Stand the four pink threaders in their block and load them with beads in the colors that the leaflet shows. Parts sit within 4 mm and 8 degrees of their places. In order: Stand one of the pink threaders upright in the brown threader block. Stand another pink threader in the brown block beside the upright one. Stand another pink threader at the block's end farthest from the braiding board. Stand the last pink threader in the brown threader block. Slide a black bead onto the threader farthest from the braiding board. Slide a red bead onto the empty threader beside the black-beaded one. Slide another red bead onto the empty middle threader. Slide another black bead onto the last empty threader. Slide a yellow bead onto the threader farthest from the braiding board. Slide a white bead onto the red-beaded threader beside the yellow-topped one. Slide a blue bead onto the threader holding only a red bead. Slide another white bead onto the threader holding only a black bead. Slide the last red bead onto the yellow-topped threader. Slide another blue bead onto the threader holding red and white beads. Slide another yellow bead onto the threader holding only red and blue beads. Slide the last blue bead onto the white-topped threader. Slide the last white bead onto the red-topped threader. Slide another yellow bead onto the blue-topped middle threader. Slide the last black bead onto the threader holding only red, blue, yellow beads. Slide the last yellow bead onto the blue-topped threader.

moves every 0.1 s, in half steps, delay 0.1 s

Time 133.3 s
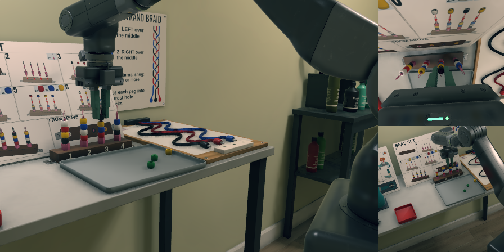C512 R445548485500600500570500572018e504451424

hold
hold
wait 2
R504480498500498500500
R504460498500492500500
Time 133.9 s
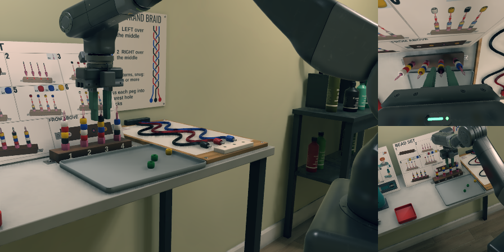C512 R445548485500600500569500572025e504451424

R512444496500476500500
R522438495500460500500
R542446493500450500500
R560464491500446500500
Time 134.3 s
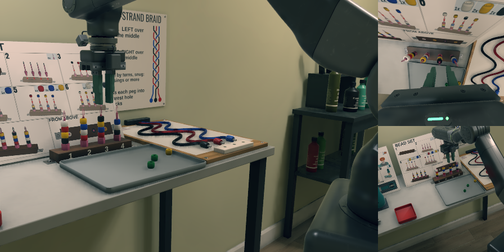C512 R448536484500600500552500586025e508445422

R570492490500446500500
R573514489500446500500
R570530490500446500500
R566538492501446498500
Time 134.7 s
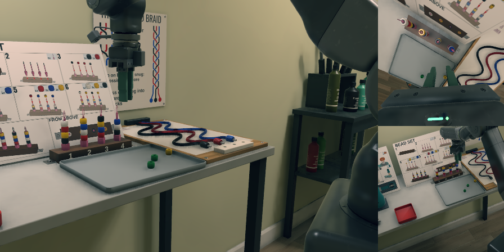C512 R463536482499600500513500599025e517436420

R564546493501446498500
R562548492500446500500
R559550492500446500500
R555554492500446500500
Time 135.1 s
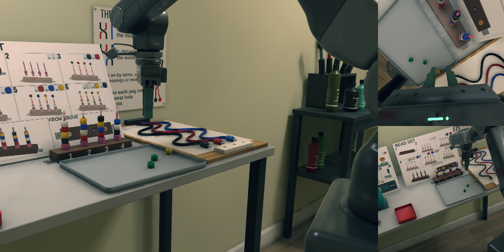C512 R477546481499600500472500596025e522433421

R549556493501448498500
R545554493501452498500
R532546494500466500500
R521536497500482500500
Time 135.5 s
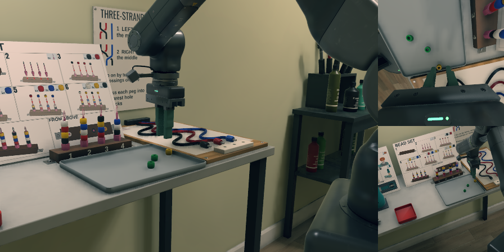C512 R487559480500600500439500579025e523434424

R511522498500492500500
R504510498
hold
hold
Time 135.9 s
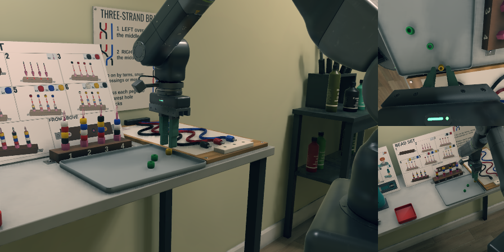C512 R489563480500600500435500576025e522436426

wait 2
R499508497
R499518497
R501520498
R501516498500500500487
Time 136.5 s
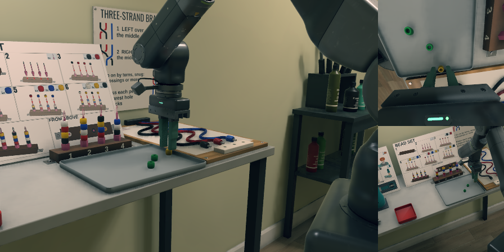C512 R489565480500600500435500576025e521437427

R501510498
R501504498
hold
R501500498
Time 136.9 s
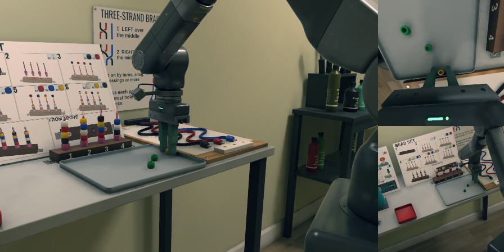C512 R489568480500600500435500576025e520439428

hold
hold
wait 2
R501482498500502500500
R501466498500506500500
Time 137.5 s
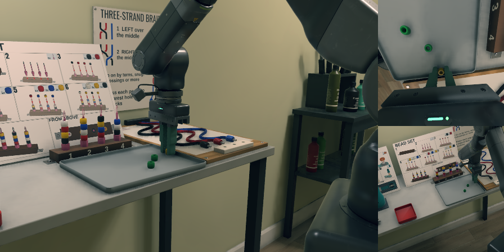C512 R489568480500600500435500576017e520439428

R497448501500520500500
R489436502500536500500
R480430506500546500500
R469430511500548500500
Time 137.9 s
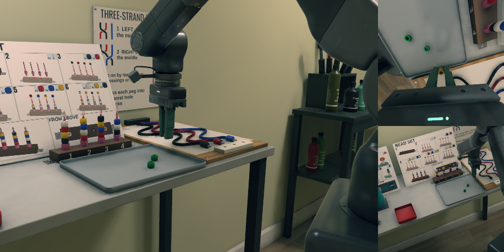C512 R487556481500600500451500587017e523434425

R459436517500548500500
R450444518500550500500
R444454521500550500500
R438462523500548500500
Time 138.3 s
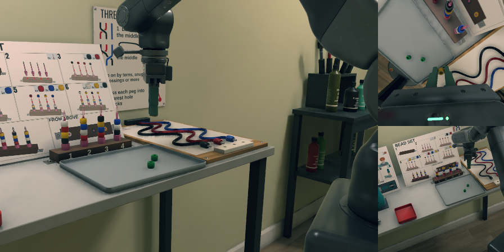C512 R477543485500600500486500599017e523432422

R435470525500548500500
R432476525500548500500
R433484527500546500500
R438492523500542500500
